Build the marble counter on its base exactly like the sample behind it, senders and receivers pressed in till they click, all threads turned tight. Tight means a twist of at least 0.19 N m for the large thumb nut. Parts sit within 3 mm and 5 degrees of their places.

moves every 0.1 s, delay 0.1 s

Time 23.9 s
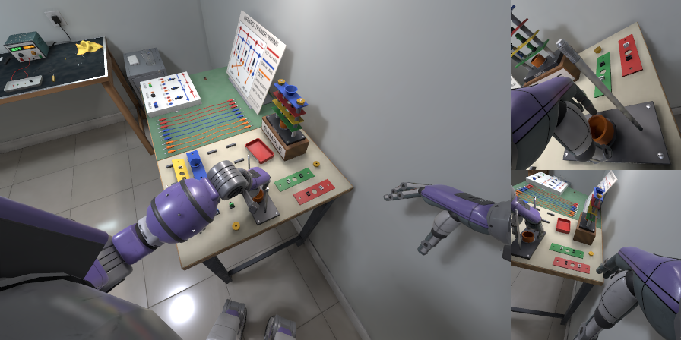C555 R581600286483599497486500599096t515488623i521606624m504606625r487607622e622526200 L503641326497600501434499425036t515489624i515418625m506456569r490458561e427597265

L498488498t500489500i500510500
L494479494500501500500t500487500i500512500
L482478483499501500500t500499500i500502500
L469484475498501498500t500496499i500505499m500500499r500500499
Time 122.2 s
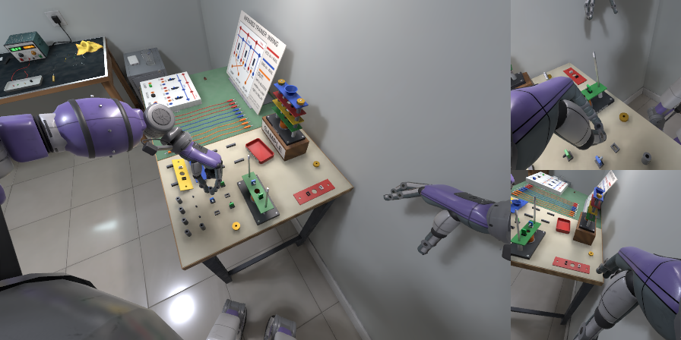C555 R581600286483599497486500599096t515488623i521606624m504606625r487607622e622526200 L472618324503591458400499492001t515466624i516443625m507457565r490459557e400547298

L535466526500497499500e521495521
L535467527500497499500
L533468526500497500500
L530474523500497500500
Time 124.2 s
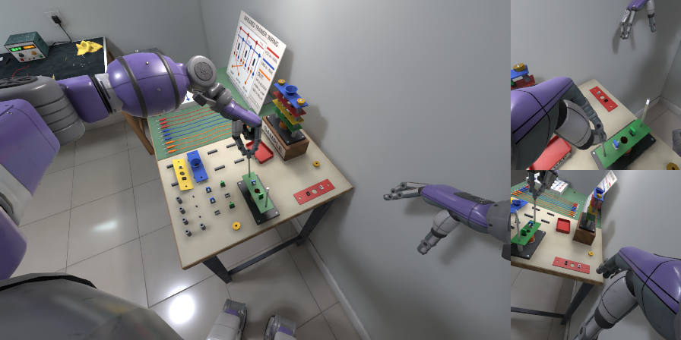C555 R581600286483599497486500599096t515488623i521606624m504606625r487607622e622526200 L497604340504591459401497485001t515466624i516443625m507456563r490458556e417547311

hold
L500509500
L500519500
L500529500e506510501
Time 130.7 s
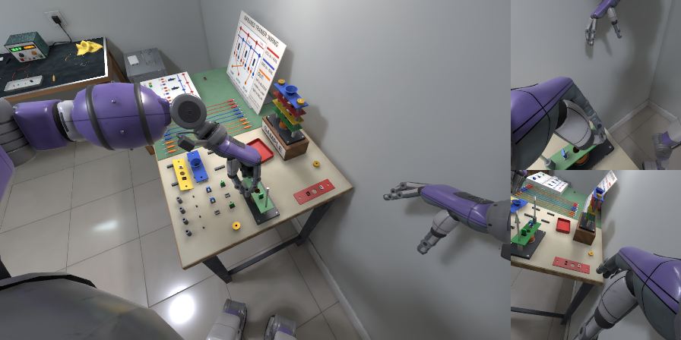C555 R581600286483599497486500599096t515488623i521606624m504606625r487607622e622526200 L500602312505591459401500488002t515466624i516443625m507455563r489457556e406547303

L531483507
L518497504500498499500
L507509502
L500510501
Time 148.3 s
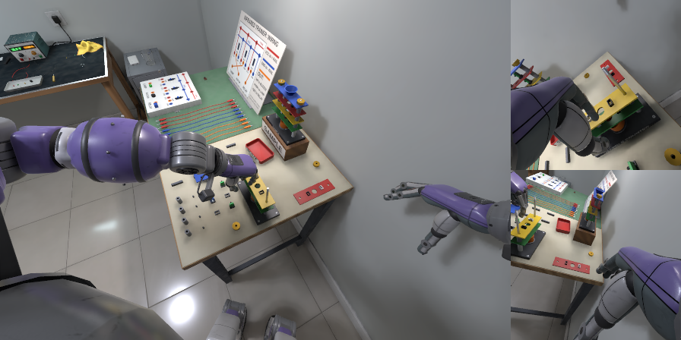C555 R581600286483598497486500599096t515488623i521606624m504606625r487607622e622526200 L490621322497600508409501458018t515476624i515431626m506456574r490460566e399551295

L462518501507500504500t500496500i500506499r500500499
L463521503508500504500t500499500i500501500r500501500
L466523504507501503500t500497499i500503499
L473525504506500503500t500499500i500498500
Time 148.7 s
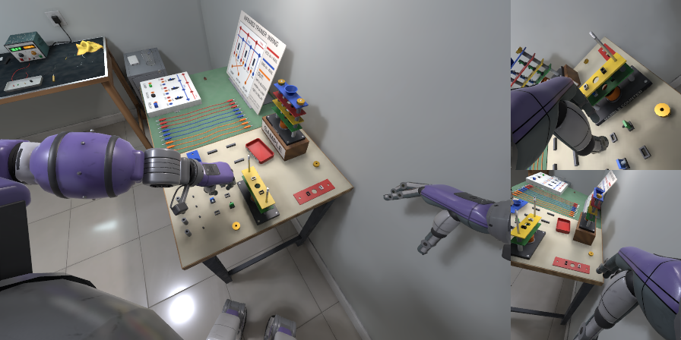C555 R581600286483598497486500599096t515488623i521606624m504606625r487607622e622526200 L474628323492598517409500459014t515475624i515435625m506456574r490460566e391548287

L479527503504500502500
L488525501503500501500r500499500
L496522500e504509502
L500517500
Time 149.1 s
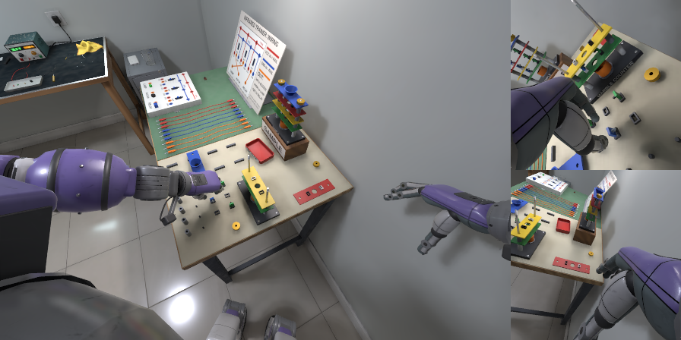C555 R581600286483599497486500599096t515488623i521606624m504606625r487607622e622526200 L465638324490597524409501459014t515474624i516434625m506456574r490460566e389550283

L501512501
L500507500
hold
hold
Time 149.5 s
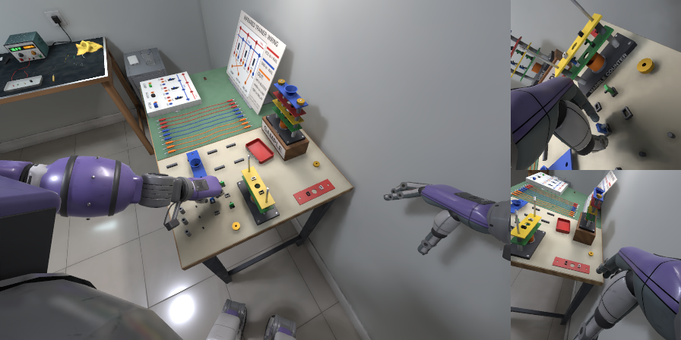C555 R581600286483599497486500599096t515488623i521606624m504606625r487607622e622526200 L465644324490597524409501459014t515474624i516433625m506456574r490459566e391552284

hold
L500500499499500501500t500495500i500504500
hold
L500499500t500495500i500504500
Lt500496500i500504500
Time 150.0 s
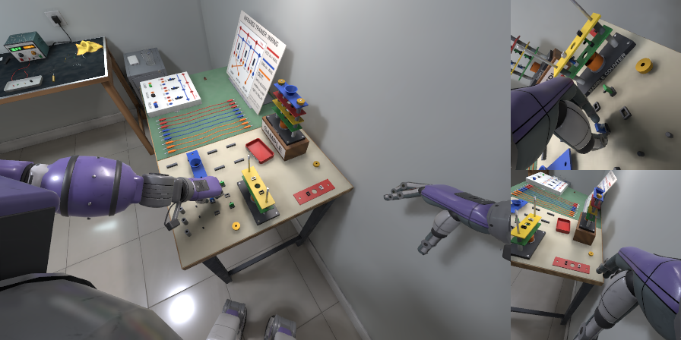C555 R581600286483599497486500599096t515488623i521606624m504606625r487607622e622526200 L465644324489597523409500459008t515470624i516437625m506456574r490459566e391552284

Lt500496500i500504500
Lt500496500i500504500
Lt500498500
Lt501495498i501506498m500500499r500500499
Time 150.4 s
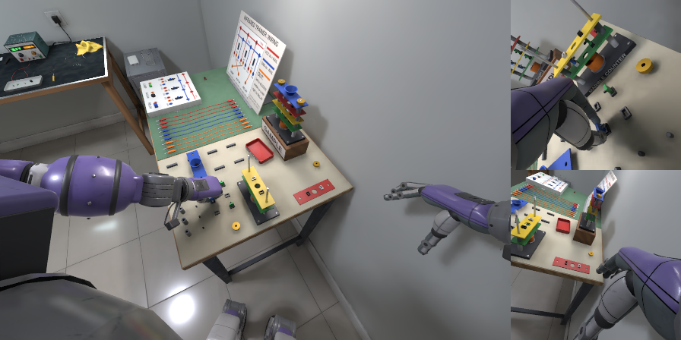C555 R581600286483599497486500599096t515488623i521606624m504606625r487607622e622526200 L465643324489597523409500459004t515466625i516440626m506456574r490459566e391552284

Lt501488496i502512496m500500497r500500497
Lt502483494i503516494
L500498500t501484494m500500497r500500497
L501490500t501483494i502516494m500500497r500500497
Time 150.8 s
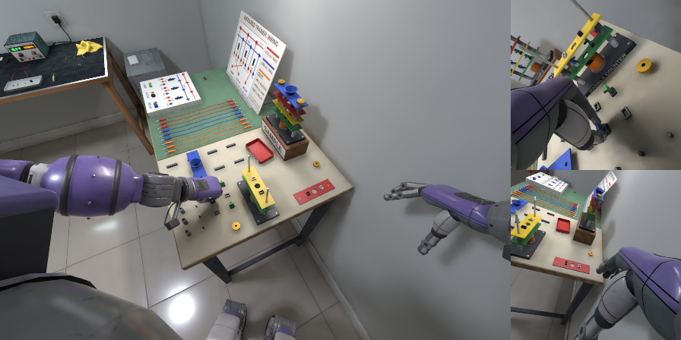C555 R581600286483599497486500599096t515488623i521606624m504606625r487607622e622526200 L465643324489597523409500459001t515465624i516441625m506456571r490459563e391552284

L503479500i502516494m500500497
L510469500t502484495m500500497r500500497
L519462501
L527460502m500500497r500499497
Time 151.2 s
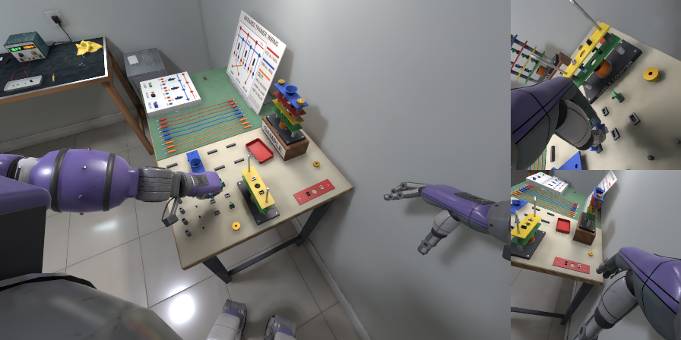C555 R581600286483599497486500599096t515488623i521606624m504606625r487607622e622526200 L467636324489597523409500459001t515465624i516441625m506456568r490459560e389549284

L532460503
L534465504m500500497r500499498
L537469507
L541479512m500499498r500499499
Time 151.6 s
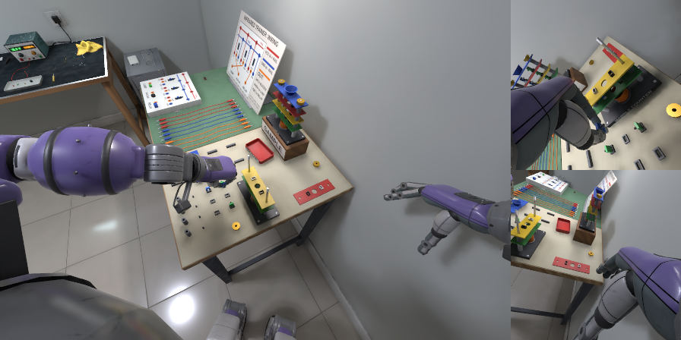C555 R581600286483599497486500599096t515488623i521606624m504606625r487607622e622526200 L481618325489597523409500459001t515465624i516441625m506456565r490458557e395548292

L543489515e534511531
L537501515
L528507512
L515512507
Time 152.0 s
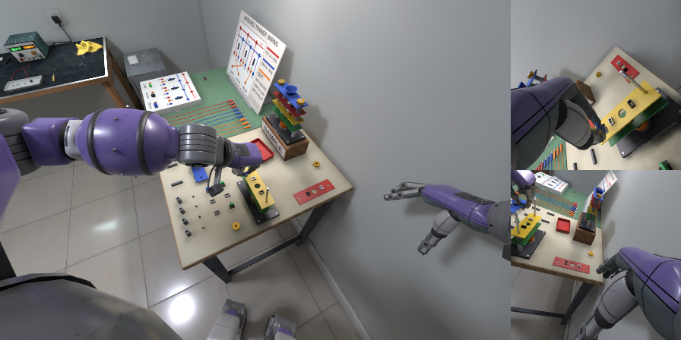C555 R581600286483599497486500599096t515488623i521606624m504606625r487607622e621526200 L497615331489597523409499459002t515465624i516441625m506455563r490457556e408553302

L506512503
L501509500
hold
hold
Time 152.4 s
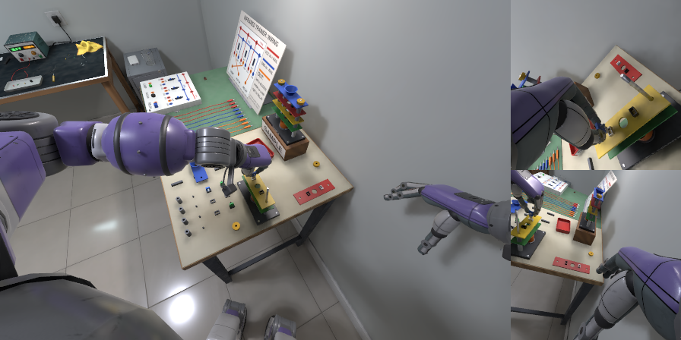C555 R581600286483599497486500599096t515488623i521606624m504606625r487607622e622526200 L500619332489597523409499459002t515465624i516441625m506455563r490457556e410555303

hold
L499501500500498499500
L499502500500496498500
L499503500
L500504500
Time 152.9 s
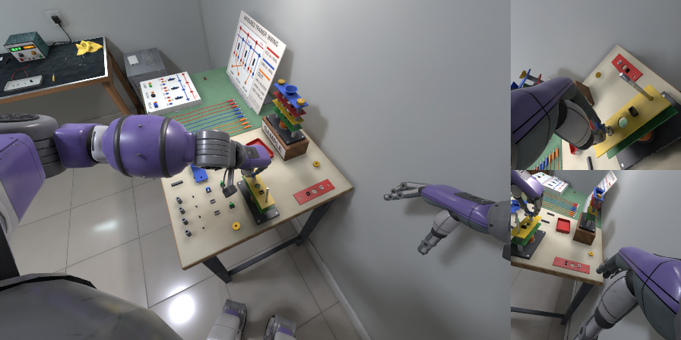C555 R581600286483599497486500599096t515488623i521606624m504606625r487607622e622526200 L500619332490597523410501457002t515465624i516441625m506455563r490457556e410556302

L500504500501499500500
L500505499501498500500
L500505498500498499500
L500505497500498499500
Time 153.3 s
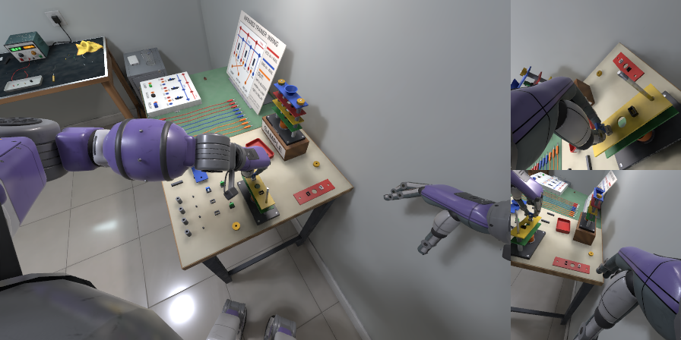C555 R581600286483599497486500599096t515488623i521606624m504606625r487607622e622526200 L500620332490597524411502455002t514465624i516441625m506455563r490457556e410557302

hold
Lt505484495m500500499r500499499
hold
hold
L500504497t507476490i505524489r500500501
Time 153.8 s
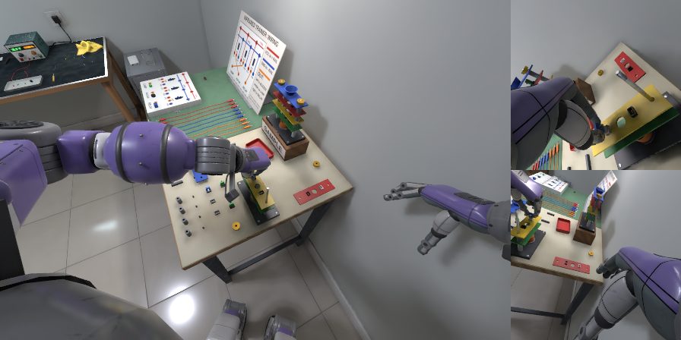C555 R581600286483598497486500599096t515488623i521606624m504606625r487607622e622526200 L500621332490597524412503453001t513464624i516441625m506455563r490456556e410558301

L500504497500500499500t507470486i506530485
L499505497t507469485i506530484
L499505497500500499500t508469485i507531484r500500499
hold
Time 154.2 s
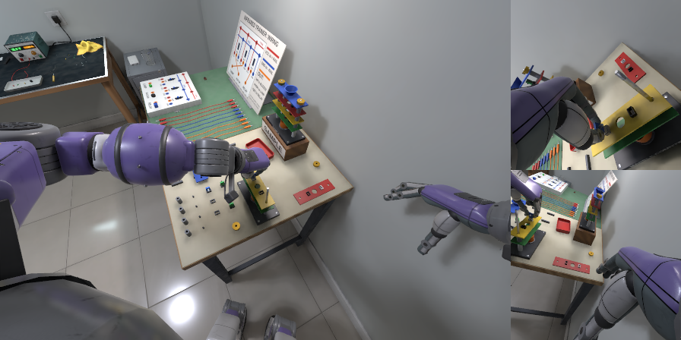C555 R581600286483599497486500599096t515488623i521606624m504606625r487607622e622526200 L500621332492596525412505453000t513463623i516441625m506455563r490457556e409558300

hold
L499506497500500498500
L499507496501500497500
L498508496501500496500
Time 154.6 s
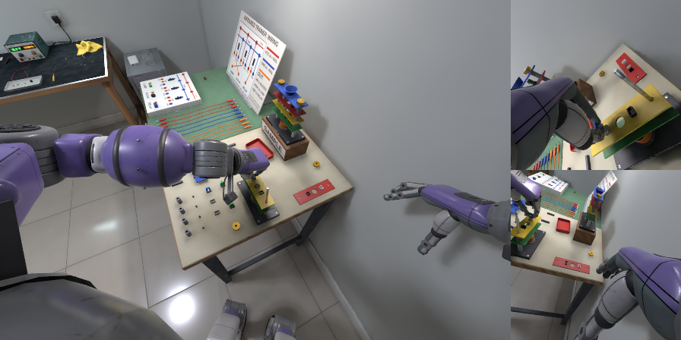C555 R581600286483599497486500599096t515488623i521606624m504606625r487607622e622526200 L499621332494596526412508453000t513463623i516441625m506455563r490457555e408559299

L499509495501501496500
hold
hold
hold
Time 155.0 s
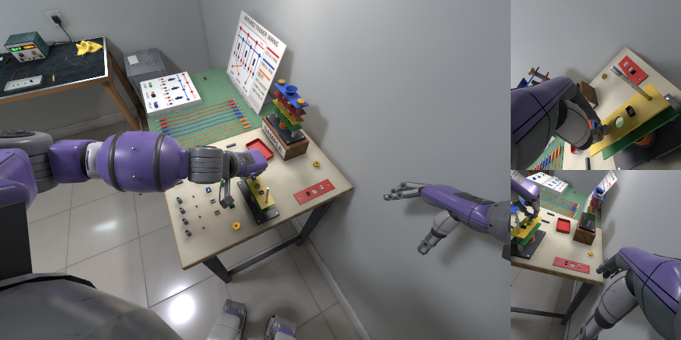C555 R581600286483599497486500599096t515488623i521606624m504606625r487607622e622526200 L499622332498596528412512453000t512463623i516441625m506455563r490457555e406560298

L501503499496500505500t510474489i506528487
L503499501494501510500t510478491i505525489
L503498501495502508500t509480492i504523490
L502497501t507481493i504521492
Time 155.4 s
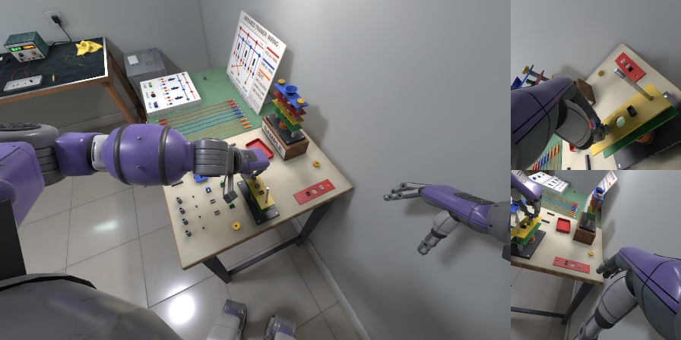C555 R581600286483598497486500599096t515488623i521606624m504606625r487607622e621526200 L500621332490597524411502454001t516464624i517441625m506455563r490457555e410558301

L500496500499501501500t506482493i503520492
L500494499500502500500t504483494
L500495500500502500500
L500498500t503483494i499519492
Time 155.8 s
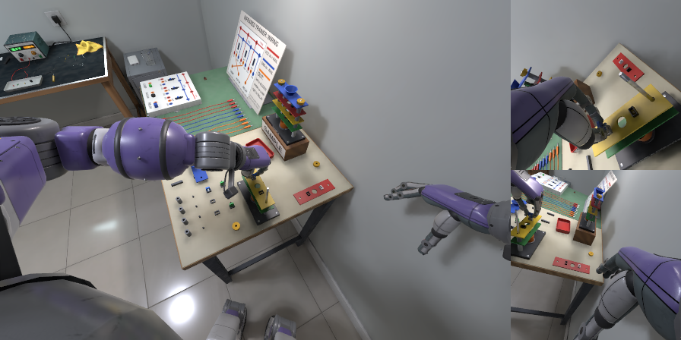C555 R581599286483599497486500599096t515488623i521606624m504606625r487607622e622526200 L500619332490597524410501456001t518464624i521441626m506455563r490457555e409556302

Lt503483494
hold
L499499500t503483494i500518493
L495491499i500517493
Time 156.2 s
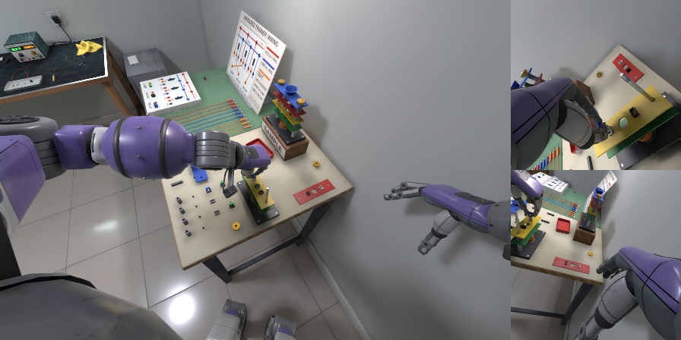C555 R581600286483599497486500599096t515488623i521606624m504606625r487607622e622526200 L499619332490597523410501456002t519465624i517441625m506455563r490457555e409556302

L489483497
L474482494t500483494i503516494
L460487490
L452495488
